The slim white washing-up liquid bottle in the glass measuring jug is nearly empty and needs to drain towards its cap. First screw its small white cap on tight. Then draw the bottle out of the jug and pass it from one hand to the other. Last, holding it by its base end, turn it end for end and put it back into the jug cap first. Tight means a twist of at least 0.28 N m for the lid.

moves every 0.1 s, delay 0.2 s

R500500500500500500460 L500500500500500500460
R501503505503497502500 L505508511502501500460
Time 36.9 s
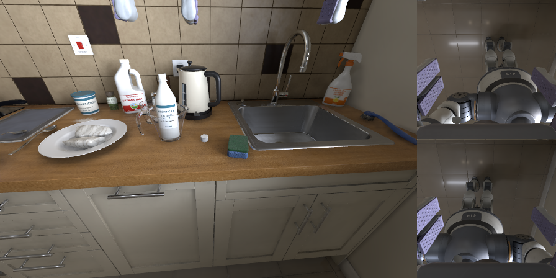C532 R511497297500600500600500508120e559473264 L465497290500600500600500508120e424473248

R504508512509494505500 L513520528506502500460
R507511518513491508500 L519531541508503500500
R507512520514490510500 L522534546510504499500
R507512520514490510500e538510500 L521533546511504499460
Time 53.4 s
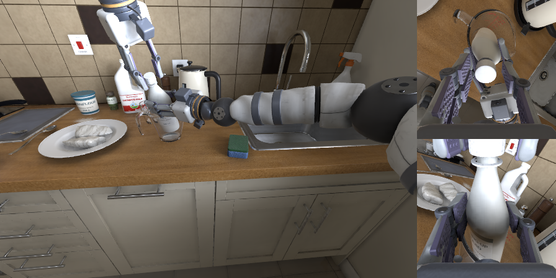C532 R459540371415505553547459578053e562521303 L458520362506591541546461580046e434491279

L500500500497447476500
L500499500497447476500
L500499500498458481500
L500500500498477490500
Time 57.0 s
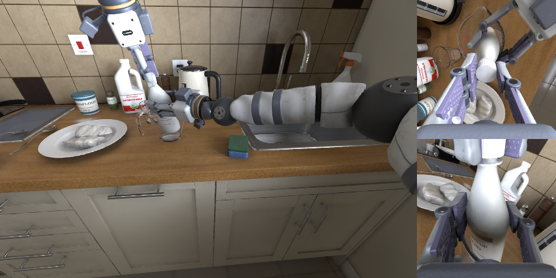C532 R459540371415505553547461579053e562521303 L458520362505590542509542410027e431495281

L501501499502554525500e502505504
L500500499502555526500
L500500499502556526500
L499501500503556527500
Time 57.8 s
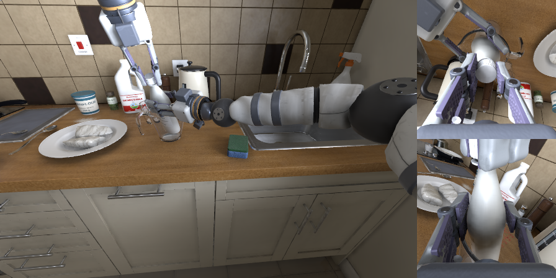C532 R459540372416504554548460578050e562521303 L458521363507591541400507501027e431497282

R499500498500498498500
hold
L500499499499502502500
hold
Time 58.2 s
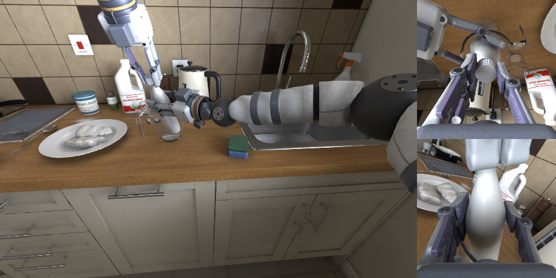C532 R459540372416504555548459577048e561520303 L458521363506591542400504508027e431497282

hold
L500500499500502502500
hold
hold
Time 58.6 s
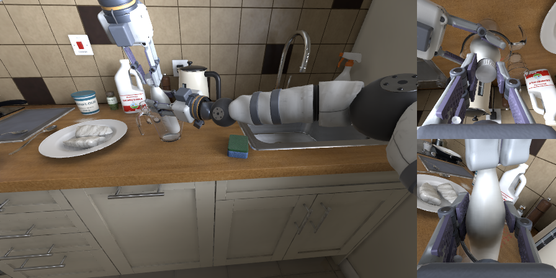C532 R459540372416504555548459577048e561520303 L458521363506591542400503508026e431497282

hold
L500500499499502502540
L500500499500502502540
L500500499500502502540
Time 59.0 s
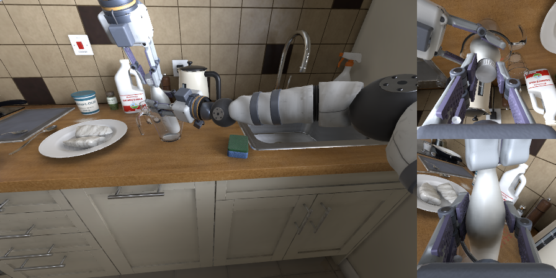C532 R459540372416504555548459577048e561520303 L458521363506591542400503508026e431497282

L499499499500502501540
L500500499499501501532
hold
hold
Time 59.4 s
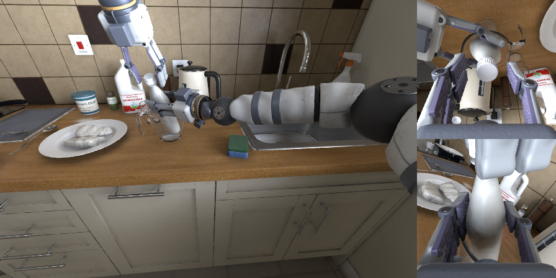C532 R459540372415506553546459578048e562521303 L458521363506591541400502509067e431496282

R500500499500500501500
hold
R500500500
L500500500500489495500e497502501
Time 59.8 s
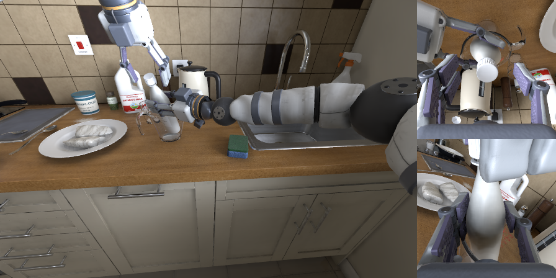C532 R459540371415505553547459578048e562521303 L458521363505591541400502509078e432497282

L500500500498469486500
L499500500497453478500
L500500500497446475500
L500500500497445475500
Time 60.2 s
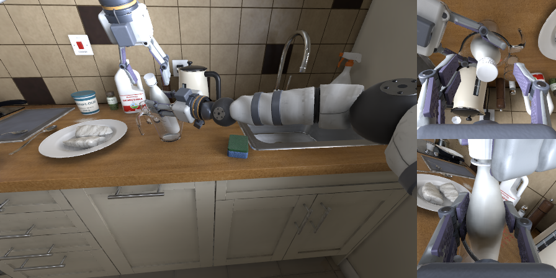C532 R459540372415505553547459578048e562522303 L458521363505591541402513484078e432497282

L500499500496444475500e502500500
L500499500496445475500
L500501500496444475500
L497492495497456477500
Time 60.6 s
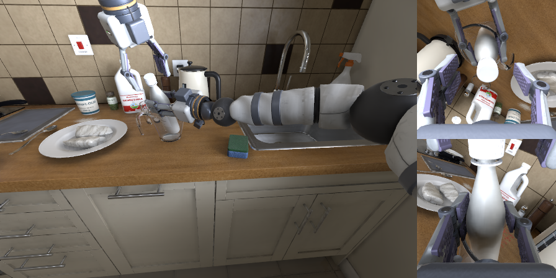C532 R459540371415505553547459578048e562521303 L458521363506591541448538424078e432496282

L491481486497475481500
L484476481498492483500
L480483482499500482500
L479493486499502481500
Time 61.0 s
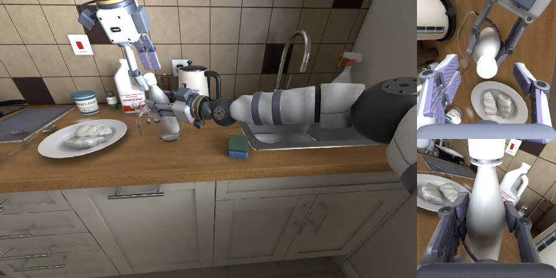C532 R459540371415505553547459578048e562521303 L455515358513590541504541409078e426493278

L479497487499501480500
R500493500499499500500 L479498487498501480500
R500479500497497500500 L479497487498501480500e463519489
R501465501496495499500 L479498488499501480500
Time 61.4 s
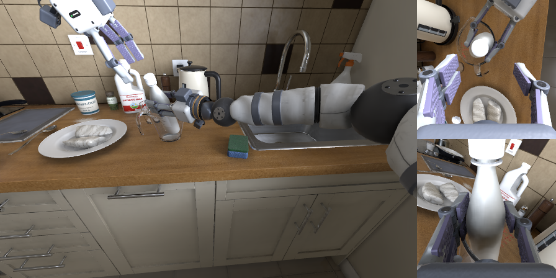C532 R459539371415505553546459579048e562521303 L448513353537584540513538408078e410496273

R502457503495494499500 L480498488499501480500
R506453501494492499500 L483500489498501480500
R509452496493489500500 L489502489498501480500
R513457487492487500500 L496506489499501480500
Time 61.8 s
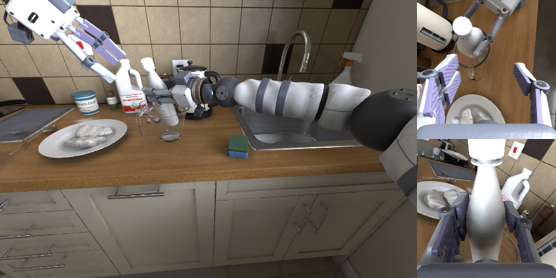C532 R459526372412510547541464584048e563528304 L441512349556573539521533408078e397504268

R517468477490486499500 L503509490499501480500
R522477470490485498500 L510512490499501480500
R525482467489484498500 L516514491498501480500
R525485466489483498500 L520516491498500480500
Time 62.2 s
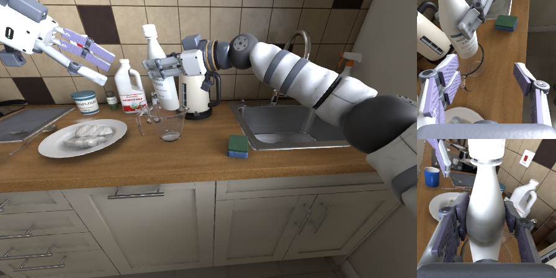C532 R467511365405517527523476594048e565526304 L440515344576554537528524407078e387513263

R523487465489483498500 L521517491499500479500
R522489465489484498500 L522518491499501479500
R522489465489484498500 L522518491499501480500
R518491473491487498500 L523517491499501480500
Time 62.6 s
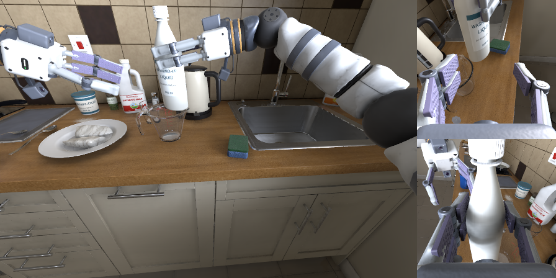C532 R475506353402521507504488599048e570524302 L447521341586535537533516407078e381524258

R509495485 L524517491499501480500
R501499495 L526516495499501481500
R499501499499500500500 L531514500499500485500
R500500500 L529510502499500490500
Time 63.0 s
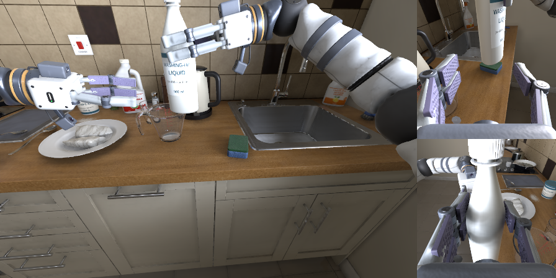C532 R481503345403523491490497599048e571522302 L458528338593508535535504406078e378534256

L518505501
hold
L500500500
hold
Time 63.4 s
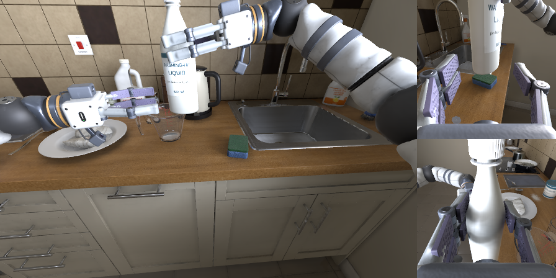C532 R481503345403523491490498600048e571522302 L465530339593500536536500407078e379537259

L501500501500501500500
L503500504501507499500e507507513
L505501509501513499500
L506502512501517499500
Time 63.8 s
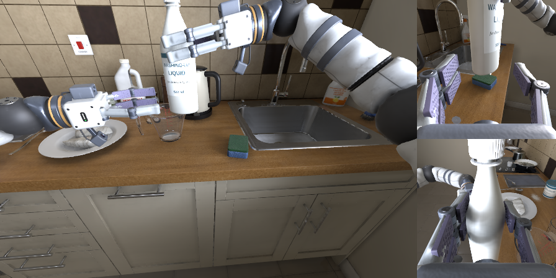C532 R481503345403523491490498600048e571522302 L465530339594500534534500406078e380538261

L507500512502517499500
L513499510502515499500
L520500509501513499500
L528500506500508499500
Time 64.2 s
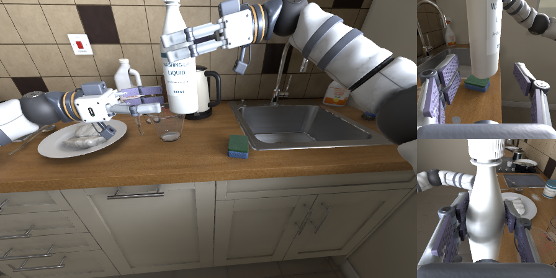C532 R481503344403523491490498600048e572522301 L468530343599498513513502401078e390539273

L533500503
L531499501
L524499500
L514500500
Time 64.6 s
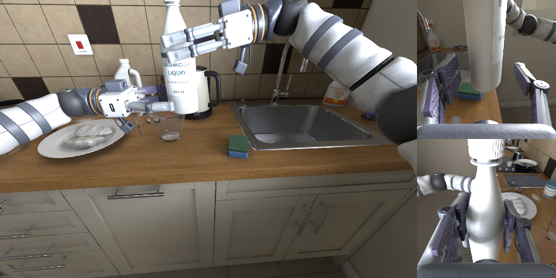C532 R481503344403523491490498600048e571522302 L480530345600497503503502400078e398539281

hold
hold
hold
hold
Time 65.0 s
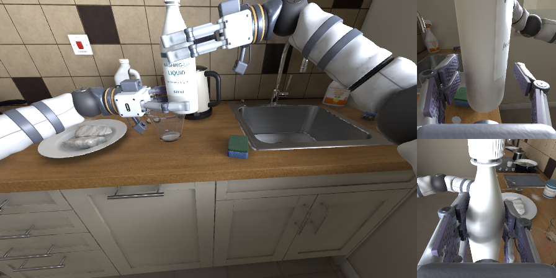C532 R481503344403523491490498600048e571522301 L484530345600497504504502400078e399539282

L500500500500500500460
L500500500500500500460
L500499500500500500460
hold
L500500500
L500500500501500500460
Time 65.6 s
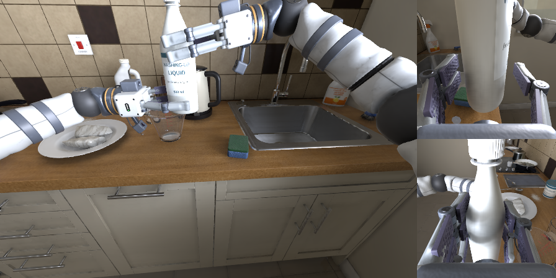C532 R481503344403523491490498600048e571522301 L484530345600497504504502400063e398539281

L500500500501501500490
L500500500500501500490
L500500499500500500490
hold
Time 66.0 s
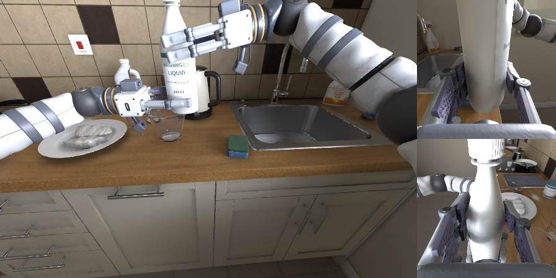C532 R481503344403523491491498600047e572522301 L484530345600497503503502400046e399539282

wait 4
R500500500500500500533 L500500500
hold
hold
hold
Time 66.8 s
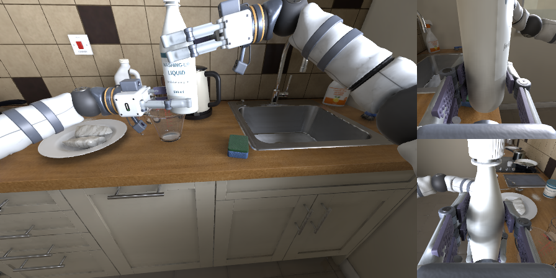C532 R481503344403523491490498600047e572522301 L483530345600497504504502400046e398539282

L500500500
hold
R508498501
R523495502
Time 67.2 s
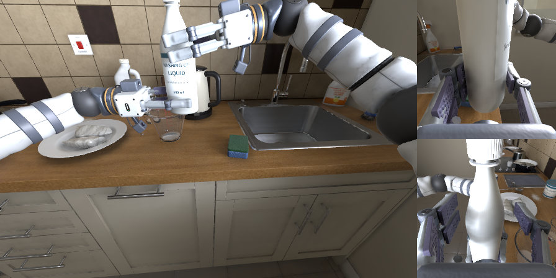C532 R481503344403523491490498600080e572522301 L484530345600497504504502400047e399539282

R538492501
R547492498
R547496490e530506489 L499490502496499500500
R544502480500499500500 L497472507489496499500
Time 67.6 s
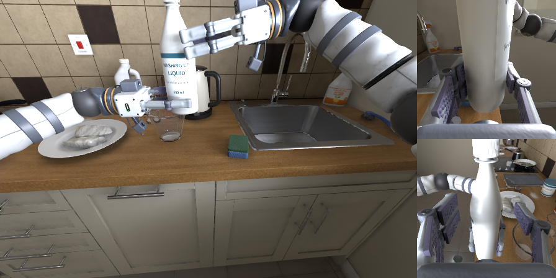C532 R493501345403523491491498600080e578522299 L483530345600497504504502400047e398539282

R538509469 L495455511484493499500
R532515462 L495451512482492499500
R522514467 L494449512482491498500
R511507481 L494450512482491497500
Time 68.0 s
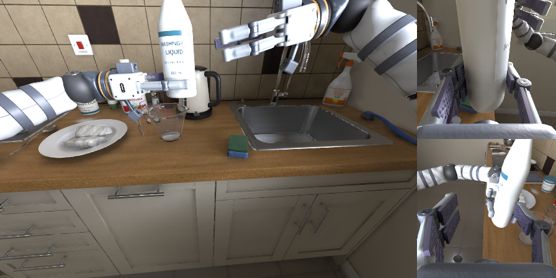C532 R508503335403522492491498600080e595528292 L482516349599498511511484402047e399530281

L494450512481491497500
R499501499 L494451512481492498500
L496460509475494496500
L497478505463496492500e506483497
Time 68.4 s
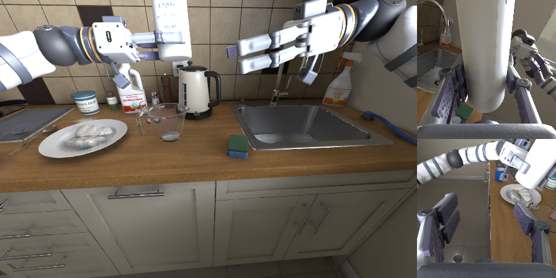C532 R511505330403523491490498599080e599529289 L479495354597500524521456413047e401517280

L499494502452498488500
L499500501448499486500
L500500500447500485500
L501500499447500485500
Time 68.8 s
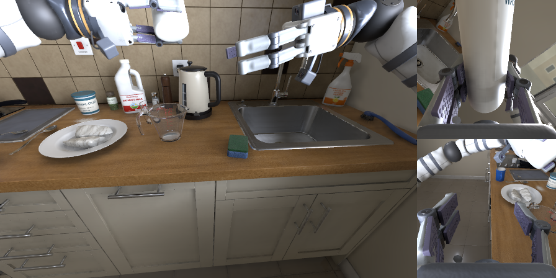C532 R511505330403523491490498599080e599529289 L479492355596500526514415449047e403512278

L501500499447500486500
L500500500447500486500
L500500500447500486500
L500500500448500486500
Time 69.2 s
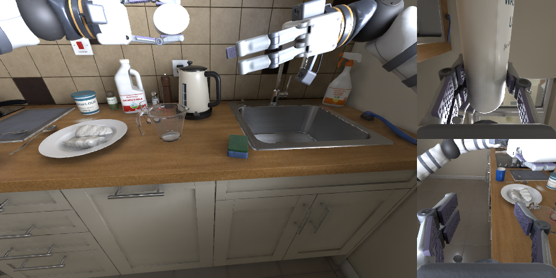C532 R511505330403523491490498599080e599529289 L479492355596500526492404528047e404508277

L498501503457498487500
L495504510470495490500
L492507516482492492500
L491509518487490494500
